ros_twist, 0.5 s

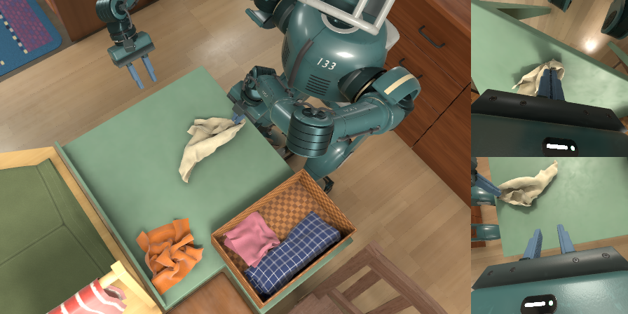R 458 -259 145, 0 58 -82, 100 -1 0, 31. L 287 -61 37, 23 -15 -96, -14 97 -18, 2. Base. Camera 734 437 1212, -28 -31 -91, -79 61 4

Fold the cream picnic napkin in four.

right_twist: {linear: {x: 0.000, y: 0.001, z: -0.001}, angular: {x: -0.01, y: 0.01, z: -0.01}}
right_gripper: {position: 0.031}
left_twist: {linear: {x: -0.003, y: 0.002, z: -0.011}, angular: {x: 0.00, y: 0.00, z: 0.00}}
left_gripper: {position: 0.000}
cmd_vel: {linear: {x: 0.000, y: 0.000}, angular: {z: 0.000}}
